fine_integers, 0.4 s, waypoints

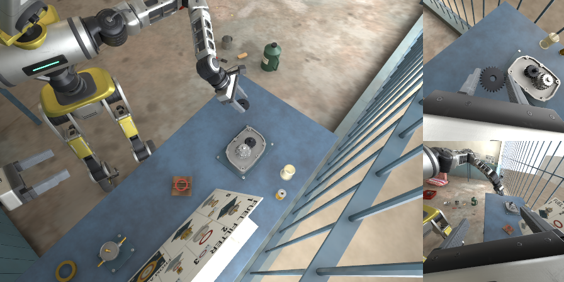R 428 -56 316, -23 94 -24, 87 31 38, 110. L 375 546 109, 41 49 -77, 76 -65 0, 54. Base. Camera 821 162 905, -40 23 -89, 48 88 1
42767,-5552,31558,-8912,-17897,-11897,11000,37536,54579,10927,-24625,-11354,-8882,5446,0,0,0

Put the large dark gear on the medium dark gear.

42771,-5579,31555,-8904,-17890,-11899,11000,46347,51906,11100,-22739,-13754,-8230,4449,-26,-1,1
